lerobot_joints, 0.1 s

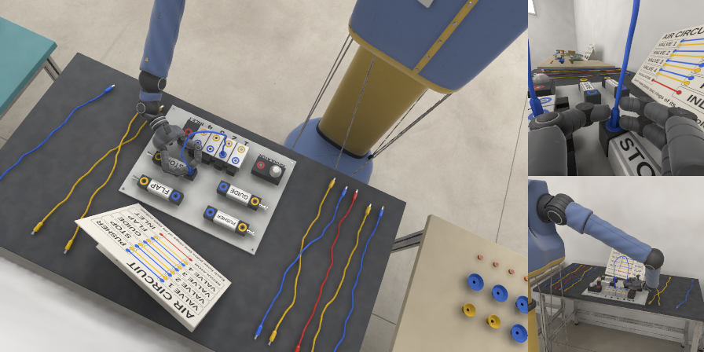R joints 34 62 -77 78 2 55 137, 706 -373 74, 32 93 -15, 94 -33 1, 11, tips 0 -19 158, 15 14 160, -15 16 159. Torso joints 922. Base. Camera 972 -28 1251, -32 -11 -94, -57 82 10
{"j1.pos": 34.3, "j2.pos": 62.0, "j3.pos": -77.1, "j4.pos": 77.8, "j5.pos": 1.7, "j6.pos": 54.8, "j7.pos": 136.9, "grip.pos": 8, "thumb_x.pos": 0.0, "thumb_y.pos": -18.9, "thumb_z.pos": 157.9, "index_x.pos": 15.2, "index_y.pos": 13.7, "index_z.pos": 159.6, "middle_x.pos": -15.2, "middle_y.pos": 16.4, "middle_z.pos": 159.3, "t1.pos": 921.8, "forward.pos": 0.0, "left.pos": 0.0, "turn_left.pos": 0.0}

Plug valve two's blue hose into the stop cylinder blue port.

{"j1.pos": 34.2, "j2.pos": 62.0, "j3.pos": -77.1, "j4.pos": 77.7, "j5.pos": 1.7, "j6.pos": 54.9, "j7.pos": 136.9, "grip.pos": 18, "thumb_x.pos": 0.0, "thumb_y.pos": -26.9, "thumb_z.pos": 159.9, "index_x.pos": 15.2, "index_y.pos": 24.6, "index_z.pos": 160.2, "middle_x.pos": -15.2, "middle_y.pos": 24.0, "middle_z.pos": 160.4, "t1.pos": 921.8, "forward.pos": 0.0, "left.pos": 0.0, "turn_left.pos": 0.0}
